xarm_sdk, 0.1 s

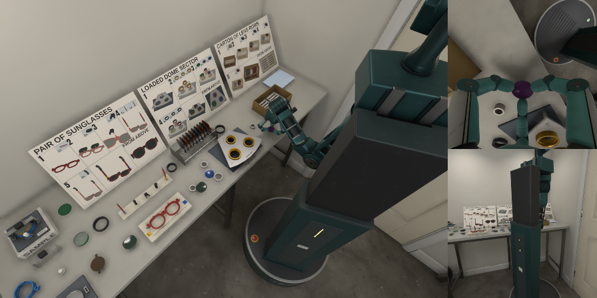R 265 272 26, 0 0 -100, -100 -2 0, 32, tips 0 -24 136, 21 12 135, -21 12 136. Base. Camera -548 277 965, 55 16 -82, 30 -95 2
arm.set_servo_cartesian([265.5, 271.8, 26.0, -179.9, 0.2, -88.6])
arm.set_gripper_position(183)
arm.move_thumb(0.0, -24.0, 135.9)
arm.move_index(21.0, 12.1, 135.4)
arm.move_middle(-21.2, 12.3, 135.8)
base.move(0.0, 0.0, 0.0)

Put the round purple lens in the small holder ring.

arm.set_servo_cartesian([246.5, 296.7, 51.9, -179.4, 0.2, -84.1])
arm.set_gripper_position(99)
arm.move_thumb(0.0, -21.3, 134.5)
arm.move_index(18.0, 11.1, 134.3)
arm.move_middle(-18.2, 10.3, 133.8)
base.move(0.2, 0.0, 0.0)
